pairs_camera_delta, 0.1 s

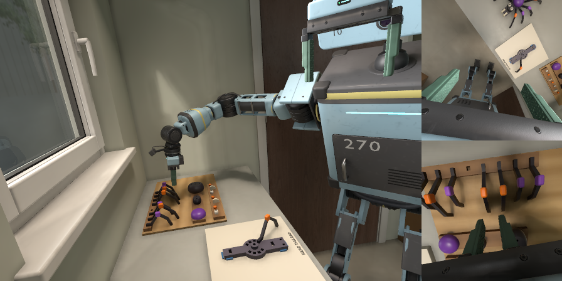R -161 177 972, 1 97 24, -22 -24 95, 25. L 234 -119 389, 12 96 27, -73 -10 67, 110. Base. Camera 1290, -12 -96 -27

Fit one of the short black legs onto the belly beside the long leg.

R: position x=-43 y=-3 z=+36 rotation rx=+0.7 ry=+4.0 rz=+2.2 | L: position x=+0 y=+0 z=+0 rotation rx=+0.0 ry=+0.0 rz=-0.1
